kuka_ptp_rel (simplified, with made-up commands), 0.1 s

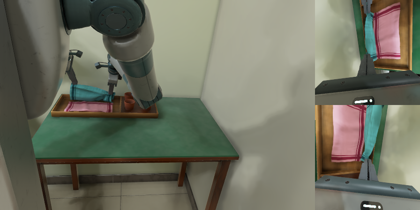R joints 37 19 -26 76 28 -76 115, 778 -248 82, 44 10 -89, 90 -12 43, 2. L joints 67 5 -82 61 -128 62 -36, 794 -56 134, 40 -18 -90, -91 6 -42, 1. Torso joints 845. Base. Camera -385 -221 591, 86 -23 -45, -21 -97 9

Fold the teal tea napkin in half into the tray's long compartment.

R: PTP_REL {A1 -1.05, A2 0.16, A3 0.01, A4 1.89, A5 -0.49, A6 -0.77, A7 0.73}
R: GRIP(0.0)
L: PTP_REL {A1 -0.48, A2 0.43, A3 -0.19, A4 0.52, A5 -0.40, A6 -0.29, A7 0.31}
L: GRIP(0.0)
